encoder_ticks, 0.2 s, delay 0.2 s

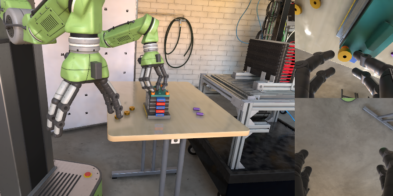R joints 34 -20 73 57 124 142 38, 410 -423 885, 0 0 -100, 61 79 0, 126, tips 18 -74 147, 18 74 147, -18 74 147, -18 -74 147. L joints -19 -10 46 74 45 -115 -75, 508 18 837, 21 -19 -96, 69 72 0, 33, tips 19 24 147, 18 -25 146, -18 -24 147, -18 24 146. Torso joints 709. Base. Camera 606 -846 1099, -14 93 -33, 98 17 5
2439,1823,2878,2697,3461,3669,2477,126,18,-74,147,18,74,147,-18,74,147,-18,-74,147,1830,1930,2568,2887,2559,739,1194,33,19,24,147,18,-25,146,-18,-24,147,-18,24,146,709,0,0,2048

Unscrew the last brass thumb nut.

2439,1823,2878,2697,3461,3669,2477,126,18,-74,147,18,74,147,-18,74,147,-18,-74,147,1877,2041,2533,2783,2792,542,648,33,19,25,147,18,-25,146,-18,-24,147,-18,24,146,709,0,0,2048
